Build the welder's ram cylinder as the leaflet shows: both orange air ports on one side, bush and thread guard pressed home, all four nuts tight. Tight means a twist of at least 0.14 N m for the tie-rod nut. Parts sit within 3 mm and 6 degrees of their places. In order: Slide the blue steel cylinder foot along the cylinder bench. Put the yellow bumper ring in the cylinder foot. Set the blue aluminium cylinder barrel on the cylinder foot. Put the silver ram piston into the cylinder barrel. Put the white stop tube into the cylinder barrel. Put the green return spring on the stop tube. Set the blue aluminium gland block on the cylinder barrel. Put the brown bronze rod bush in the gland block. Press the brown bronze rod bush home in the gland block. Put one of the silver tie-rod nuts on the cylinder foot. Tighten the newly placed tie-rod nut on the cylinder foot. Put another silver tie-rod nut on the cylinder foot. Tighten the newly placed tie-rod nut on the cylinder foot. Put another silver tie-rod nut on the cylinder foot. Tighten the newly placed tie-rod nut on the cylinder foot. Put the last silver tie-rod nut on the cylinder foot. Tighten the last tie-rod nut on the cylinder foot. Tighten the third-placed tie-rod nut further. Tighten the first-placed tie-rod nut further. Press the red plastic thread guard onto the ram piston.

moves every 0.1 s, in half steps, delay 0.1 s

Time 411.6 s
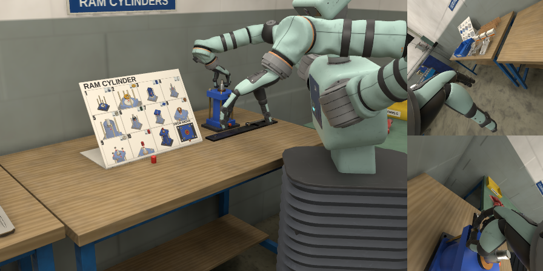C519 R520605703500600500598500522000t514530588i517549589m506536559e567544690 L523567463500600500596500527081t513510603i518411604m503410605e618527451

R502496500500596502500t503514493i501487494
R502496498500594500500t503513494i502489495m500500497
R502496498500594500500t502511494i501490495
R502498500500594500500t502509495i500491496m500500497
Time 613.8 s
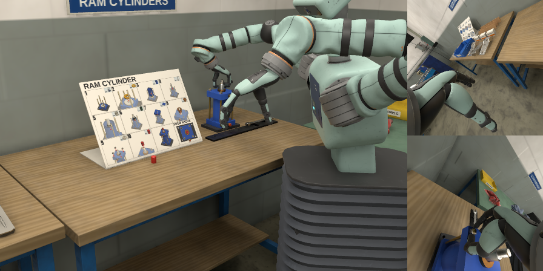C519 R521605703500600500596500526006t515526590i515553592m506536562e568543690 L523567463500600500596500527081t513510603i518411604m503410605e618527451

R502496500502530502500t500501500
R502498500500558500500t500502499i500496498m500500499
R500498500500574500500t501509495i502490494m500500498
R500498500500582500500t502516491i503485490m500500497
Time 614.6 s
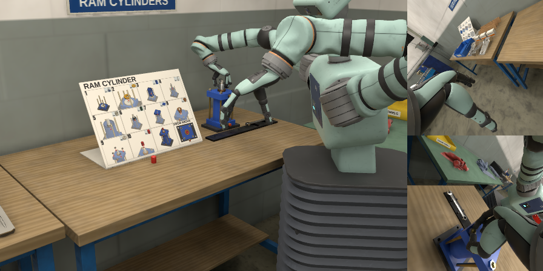C519 R520605702500600500577500437002t511527590i516548591m506536558e567550692 L523567463500600500596500527081t513510603i518411604m503410605e618527451

R504498501500540502500t505510495i501491495m500500497
R504498503t506508496i501492496
Rt505507497i501493497m500500498
R504500501500500500500t504506498i501494497m500500498
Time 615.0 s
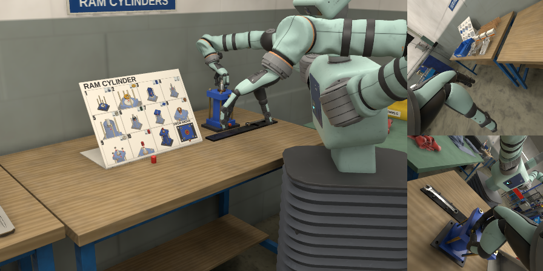C519 R520605702500600500559500419002t513527590i515549592m506537555e570552694 L523567463500600500596500527081t513510603i518411604m503410605e618527451

Rt503504499i501496498
Rt500501499i500499499m500500501
R504500501500492500500t500499500i500501500
R504500501500464500500
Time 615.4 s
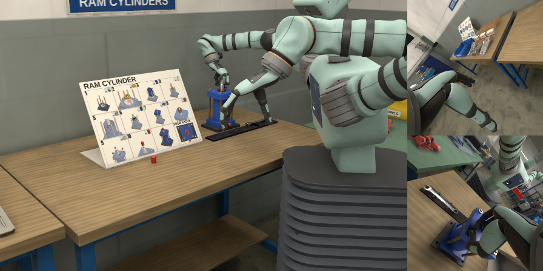C519 R520605703500600500559500420003t513527589i515549592m506536554e569551693 L523567463500600500596500527081t513510603i518411604m503410605e618527451

R504500499500436502500t500498500i500502500
R502498498500424500500t500497501i500503500
R502498498500426500500t499494502i499507500m500500501
R502496498500454500500t500495501m500500504
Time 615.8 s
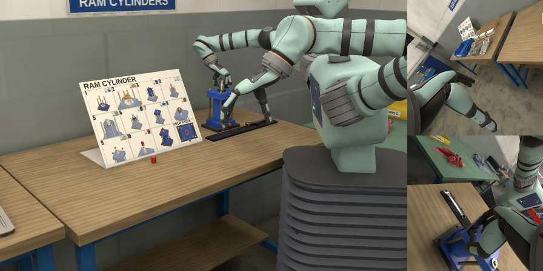C519 R520605703500600500589500455007t513525590i515552592m506537555e566548691 L523567463500600500596500527081t513510603i518411604m503410605e618527451

R504496499t501498500i499506500m500500505
Rt502501500i500502500m500500505
hold
Ri500499500m500500502
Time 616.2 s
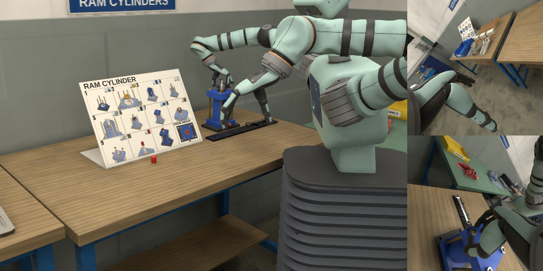C519 R521605703500600500595500468013t514522591i514557592m506536561e566547691 L523567463500600500596500527081t513510603i518411604m503410605e618527451

hold
Ri500499500
R502496500500494500500
R502498500500470500500
R502498500500446500500
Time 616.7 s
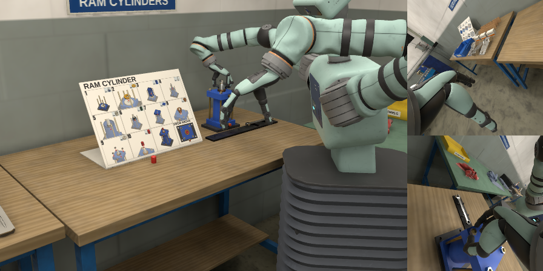C519 R520605703500600500596500472011t515522591i514556591m506536562e565546690 L523567463500600500596500527081t513510603i518411604m503410605e618527451

R502496500500434500500
R504496499500436500500
R504496499500462500500
R502498498500488500500
